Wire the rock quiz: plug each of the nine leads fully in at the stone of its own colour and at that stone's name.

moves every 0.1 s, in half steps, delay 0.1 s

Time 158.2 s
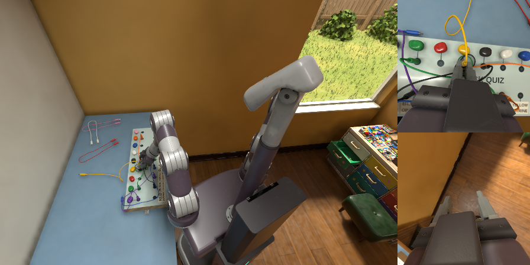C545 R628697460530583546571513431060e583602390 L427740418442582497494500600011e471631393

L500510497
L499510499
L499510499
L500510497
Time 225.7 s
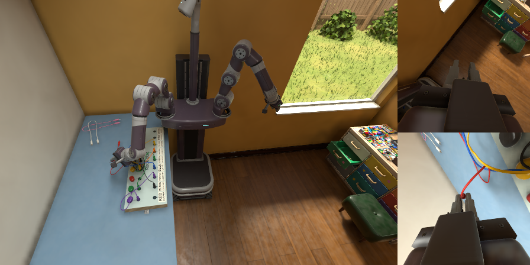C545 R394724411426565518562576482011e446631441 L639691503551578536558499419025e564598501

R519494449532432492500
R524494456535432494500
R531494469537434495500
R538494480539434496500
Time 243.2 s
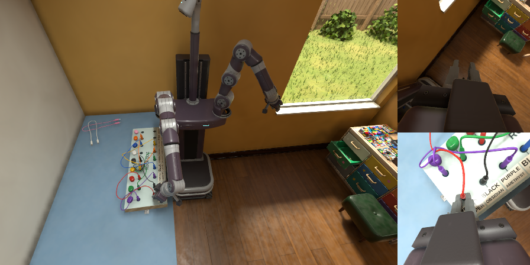C545 R455744373448583520536500593011e473664421 L639691503551578536558499419025e564598501

R499520502
R499524502
R499528502
hold
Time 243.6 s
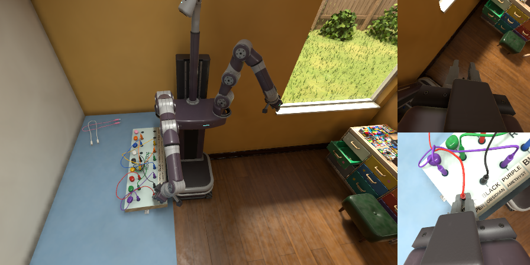C545 R455745373447583520536501593011e474667421 L639691503551578536558499419025e564598501

R497520501
hold
hold
R499510502
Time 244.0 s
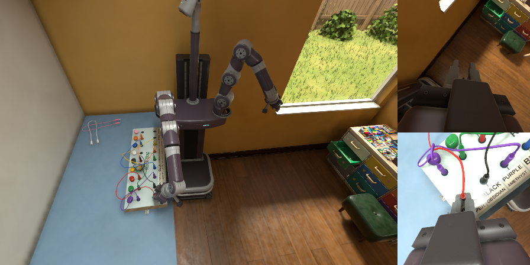C545 R455745373447582520536500593011e474668421 L640691503551578536558499419025e564598501

R499500502
R499498502
hold
hold
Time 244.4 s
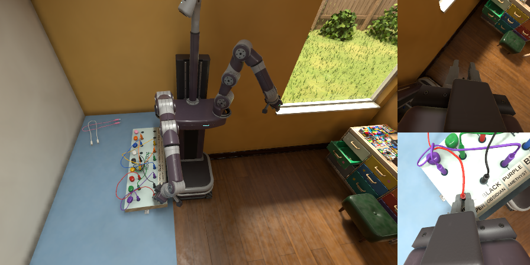C545 R455745373448583520536500593011e473666421 L639691503551578536558499419025e564598501

R499498502500500500514
hold
hold
hold
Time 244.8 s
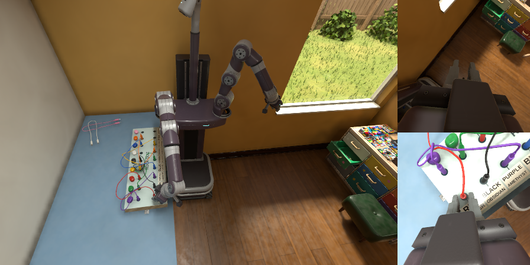C545 R455745373448583520536500593025e473666421 L639691503551578536558499419025e564598501

R499494502498500499500
R508470498492498498500
R517438494486496497500
R523406492484488500500
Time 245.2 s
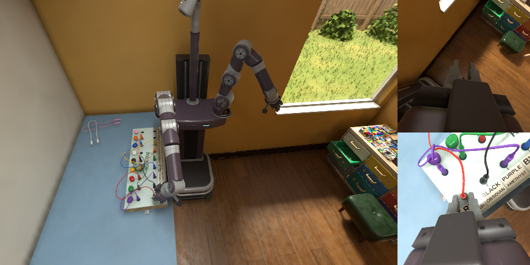C545 R456743372448584518536502593025e474663422 L639691503551578536558499419025e564598501

R517388494485480510500
R500392500492468527500
R482406504500458546500
R464428507507456557500
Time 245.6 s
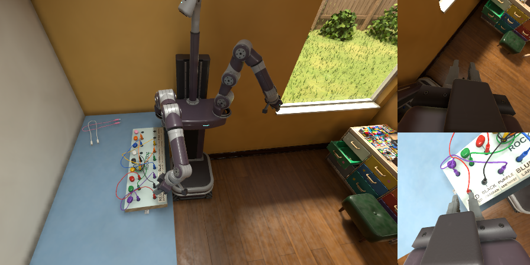C545 R458720371437578499517514598025e478643431 L639691503551578536558499419025e564598501

R450444507512456561500
R440456510518458563500
R433460513523462565503
R427464517526464565500
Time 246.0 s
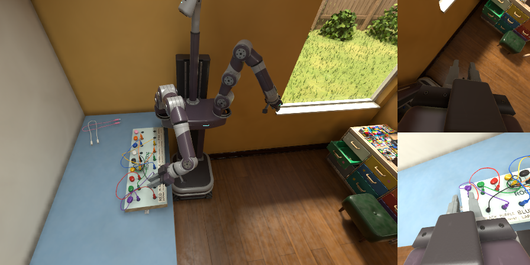C545 R448709373413546482481503598026e480640435 L639691503551578536558499419025e564598501

R422466516529466564503
R420466517531468563500
R416468520536468563504
R414470523539470561500
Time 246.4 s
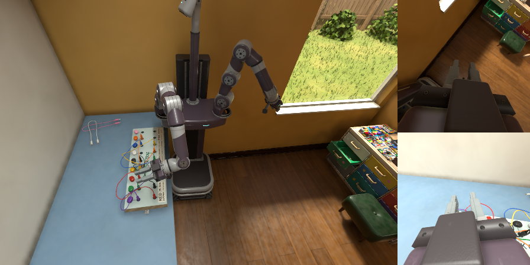C545 R432702376407511465464470588035e474640435 L639691503551578536558499419025e564598501

R415474526540470559505
R411480533540472559500
R407484540538472560505
R403488547536476559500
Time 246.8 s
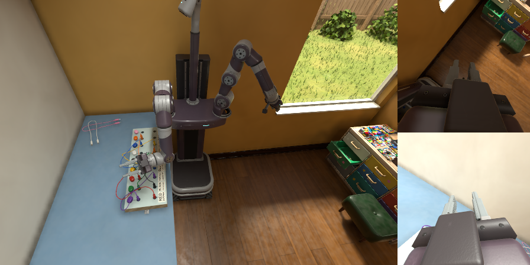C545 R414697381418486445468432566045e458641435 L639691503551578536558499419025e564598501

R401490555531480559505
R400490561527486558500
R400490565523492558506e365534558 Le500500500
R401494571525500557500e383532588 Le500500500
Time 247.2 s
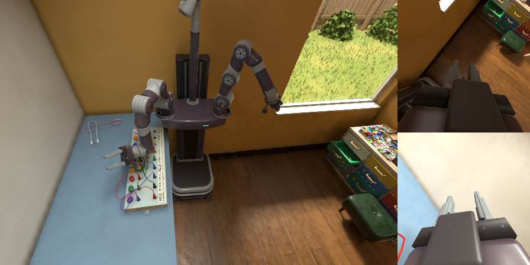C545 R394695392435469430494411545056e431646442 L639691503551578536558499419025e564598501

R403498576531506556504e405526605 Le500500500
R411508581534508553500e424524609 Le500500500
R418520585535508552500e434530607 Le500500500
R426538585536506550500e432540597
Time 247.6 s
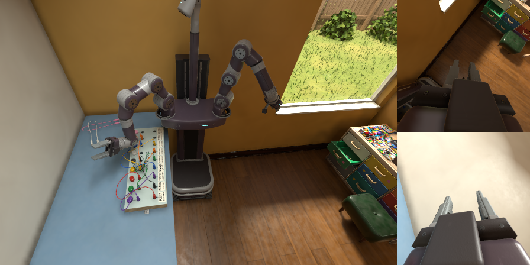C545 R376695406445462425527408527060e417650458 L639691503551578536558499419025e564598501

R432552581536502550500e431550592 Le495502502
R437558581535496552500
R439558581536490554500
R444558584541486555500
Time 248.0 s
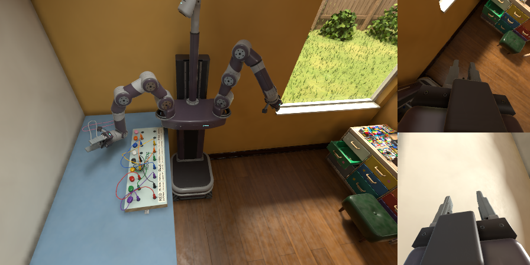C545 R360706426461465415565424501060e400663483 L639691503551578536558499419025e563598501

R451554585544482557500
R458550584548478554500
R463548583550474550500
R468542583552472547500
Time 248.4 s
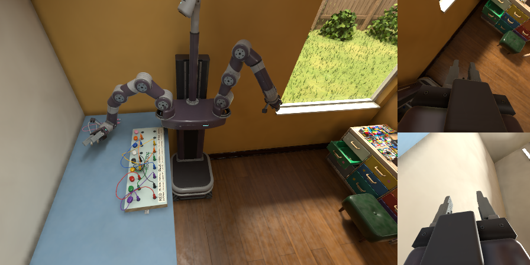C545 R349718444485484403590457493060e394669501 L639691503551578536558499419025e563598501

R471538580553470545500
R475536578555466542500
R475534578557464538500
R477532574557462534500
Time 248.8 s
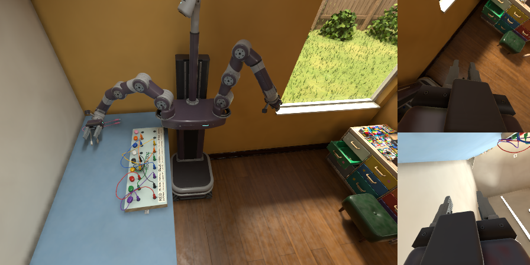C545 R344726459504515401599485502060e391670508 L639691503551578536558499419025e563598501

R480532569559460530500
R484536558557458525500
R487540548553460520500
R492546530537470511500
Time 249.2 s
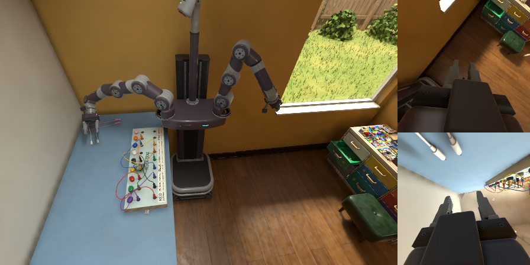C545 R339734476524560424595502532060e385672509 L639691503551578536558499419025e563598501

R497544514520482504500
R502528501509492500500
hold
hold
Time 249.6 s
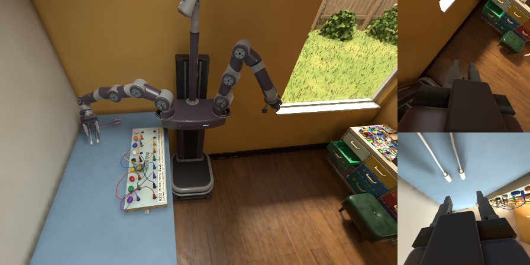C545 R337742480530571436590500543060e383676508 L639691503551578536558499419025e563598501

hold
hold
hold
R502498497
R503498495
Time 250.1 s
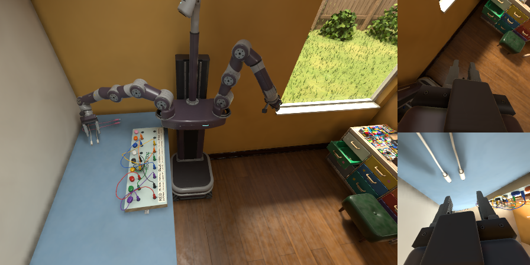C545 R338742479530571436591500542060e384676508 L639691503551578536558499419025e563598501

hold
R504498497
hold
hold
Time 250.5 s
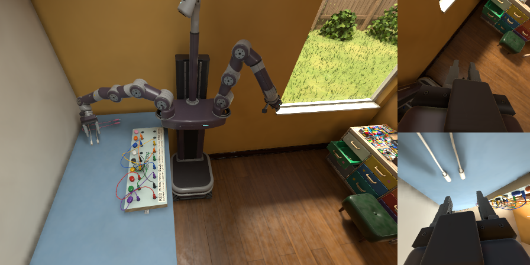C545 R338742479530570436591500542060e384676507 L639691503551578536558499419025e563598501

R506520501500498500468
R510540503
R508552502500496500500
R504548500
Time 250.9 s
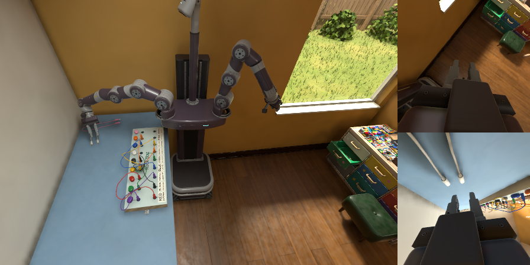C545 R339747479531570436590500543028e383681508 L639691503551578536558499419025e563598501

R504540500502498501500
R503528499
R503518499
R503512499
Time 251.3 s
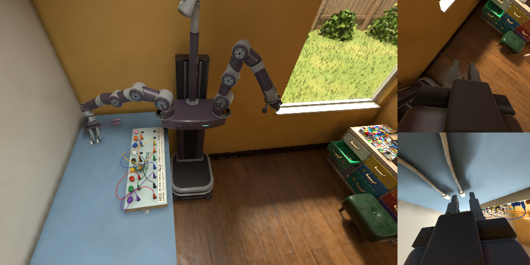C545 R339755479532571437589500545028e383687507 L639691503551578536558499419025e563598501

R501508498
R501506498
hold
hold
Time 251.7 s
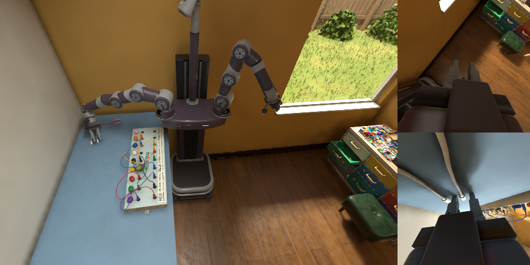C545 R339757479531571437589500545027e383688507 L639691503551578536558499419025e563598501

hold
R501502498500500500472
hold
hold
R501502498
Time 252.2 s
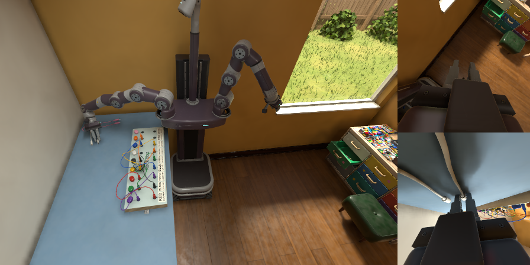C545 R339757479532571437589500545012e383688508 L639691503551578536558499419025e563598501

hold
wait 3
R506478501495514493500
R511458504488528484500
R518454508479544477500
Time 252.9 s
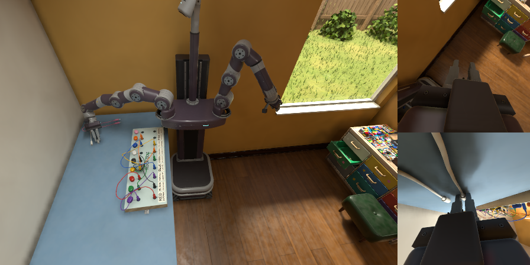C545 R340754480530568433592498539011e384684510 L639691503551578536558499419025e563598501

R526466507473556471500
R528476507469562469500
R529482505468562466500
R530486503467562465500
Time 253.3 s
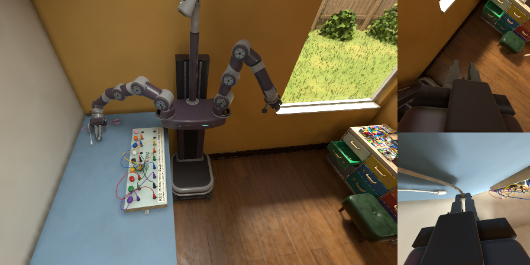C545 R345748481510548413598483502011e391676518 L639691503551578536558499419025e563598501

R529486502467560465500
R530486500468558464500
R529486498467556461500
R528484495466556463500
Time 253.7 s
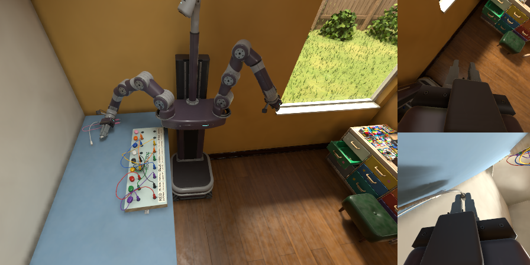C545 R350745482479528406583454468011e398672522 L639691503551578536558499419025e563598501

R526482494466556463500
R526482494465554460500
R524482493463554459500
R523480492462554461500
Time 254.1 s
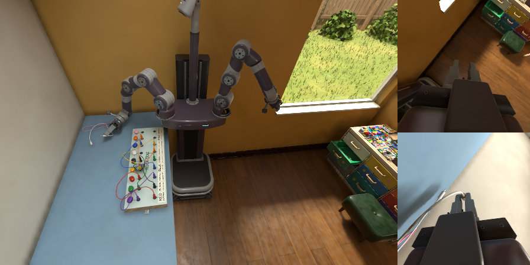C545 R356742481448515416549425456011e405667521 L639691503551578536558499419025e563598501

R520478493462552461500
R517476494463552459500
R515474494463552459500
R513474493462552461500
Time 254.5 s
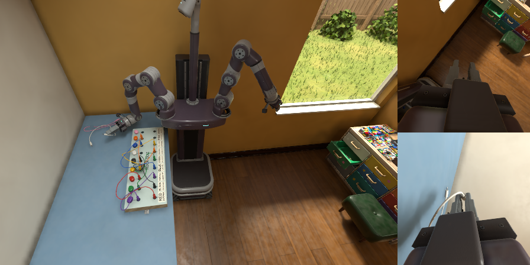C545 R360737480423514437508405469011e408659514 L639691503551578536558499419025e563598501

R512474495462554461500
R508474498464554462500
R507476499464554462500
R506476501464556462500
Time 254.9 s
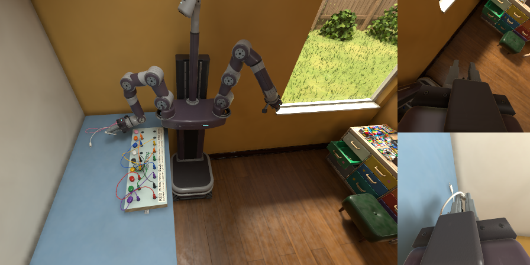C545 R362733479411523461477403495011e409651502 L639691503551578536558499419025e563598501

R503476502464558462500
R503476504465560464500
R502478505467560465500
R502480508468562466500
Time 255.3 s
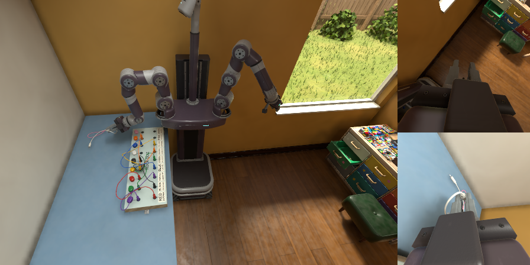C545 R364728480411544494457418538011e418632483 L639691503551578536558499419025e563598501

R504480509469564469500
R508478511470566476500
R514478512469568483500
R519480511465568497500
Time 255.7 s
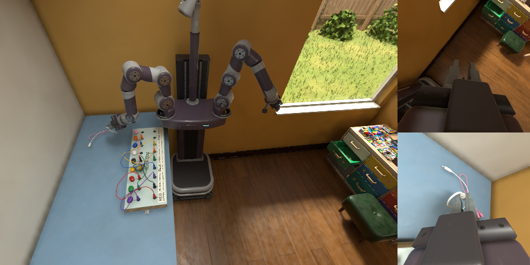C545 R365724483424562520469439573011e426620479 L639691503551578536558499419025e563598501

R525482509465566510500
R528486507462562523500
R526488503459558528500
R525490500457556529500
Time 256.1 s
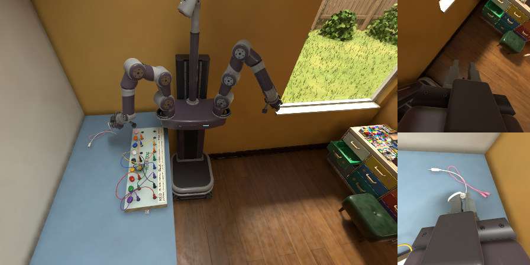C545 R372720485432564536513462591011e430618476 L639691503551578536558499419025e563598501

R524494497455556528500
R525496496454556525500
R526498494453556522500
R531498490453556519500e513488498
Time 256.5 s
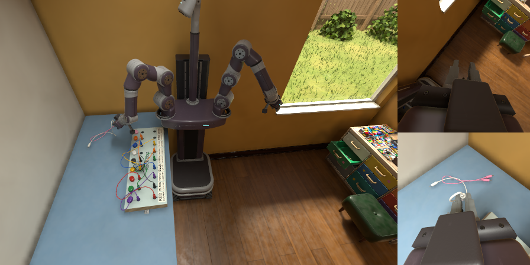C545 R377719484436564543554498584011e434618476 L639691503551578536558499419025e563598501

R538500485453554515500e515484497
R556500469458540509500e523476492 Le504498497
R574498449468518505500e538476489
R589496435488482498500e552474485 Le501500498
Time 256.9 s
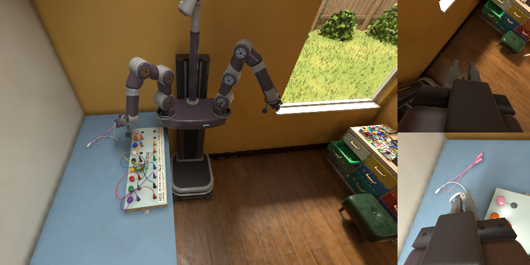C545 R387719479443571541577527558011e439614474 L639691503551578536558499419025e564598501

R596494425505450491500e561478488
R598498422512432491500e565486490 Le496504503
R599504420513426493500e565494490
R597516421514428496500
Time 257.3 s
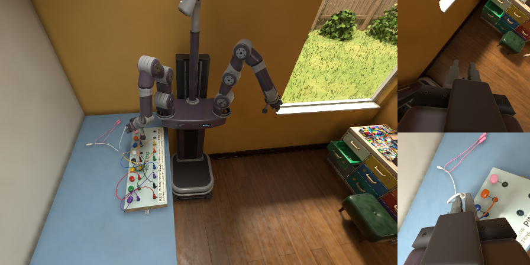C545 R407718464435573521553524581012e453611471 L639691503551578536558499419025e564598501

R590520424514436496500
R559516451508460498500
R522506480504482497500
hold
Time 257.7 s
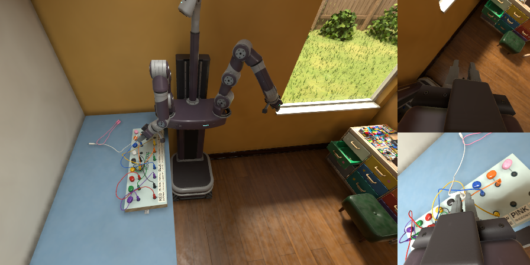C545 R423721451431572502521517596011e461613467 L639691503551578536558499419025e564598501

hold
hold
hold
hold
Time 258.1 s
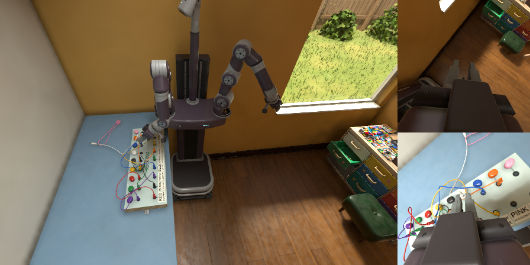C545 R423721451432573501520517597011e461613468 L639691503551578536558499419025e564598501

R497500501
hold
R499500502
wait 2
R511540488512492502500
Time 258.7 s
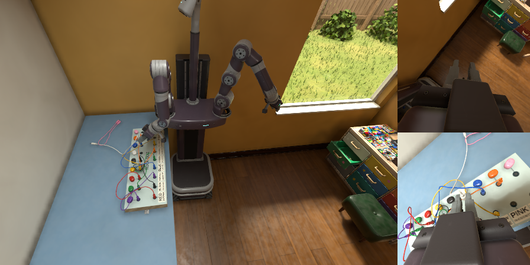C545 R422721451432573501520517597011e461613468 L639691503551578536558499419025e564598501

R523578476526484503500
R519582478526486503500
R509560489518492501500
R501532498
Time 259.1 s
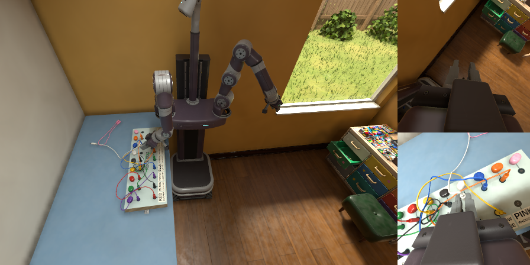C545 R426736447429570508512501599011e466627450 L639691503551578536558499419025e564598501

hold
hold
hold
R484506505
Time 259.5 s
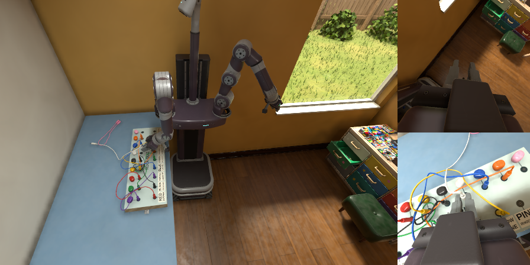C545 R426737448430571508511500599011e466628449 L639691503551578536558499419025e564598501

R472510510
R477508508
hold
R499500502
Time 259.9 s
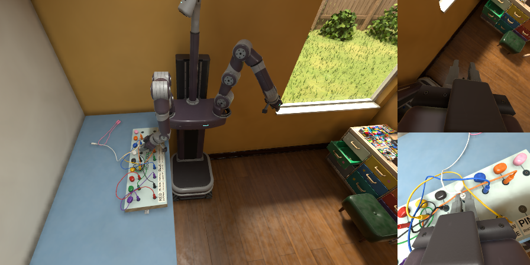C545 R422739449430571508511500599011e463629448 L639691503551578536558499419025e564598501

hold
hold
hold
R497504501
R496508503
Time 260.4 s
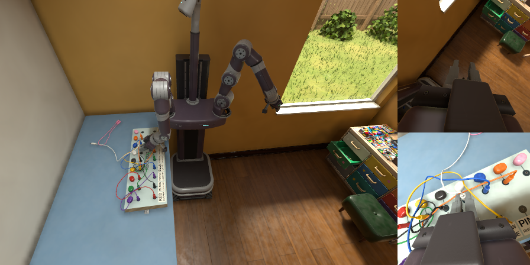C545 R422739449430571508511500599011e463630448 L639691503551578536558499419025e564598501

R497510501
R500510500
R500512500
R499512502
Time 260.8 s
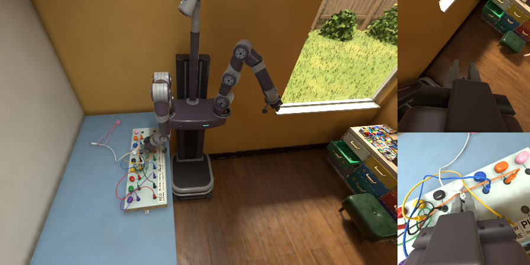C545 R422742449429570508511500599011e463632447 L639691503551578536558499419025e564598501

R499510502
R497510501
hold
hold
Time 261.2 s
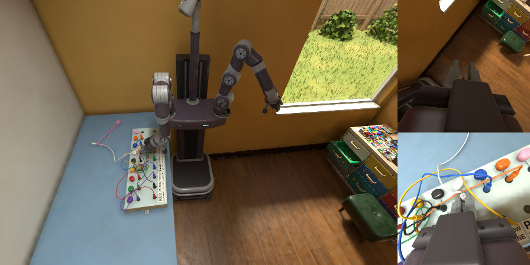C545 R422743449430571507511500599011e463634446 L639691503551578536558499419025e564598501

R497502501
hold
hold
R497510501
R498518499
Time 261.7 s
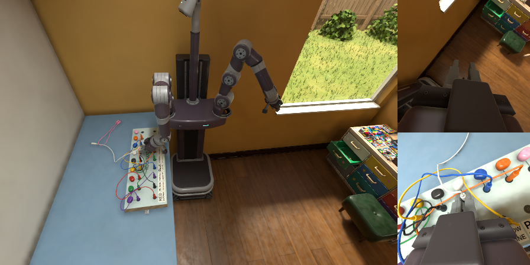C545 R422744449430571508511500599011e463635445 L639691503551578536558499419025e564598501

R498522499
R498524499
hold
hold
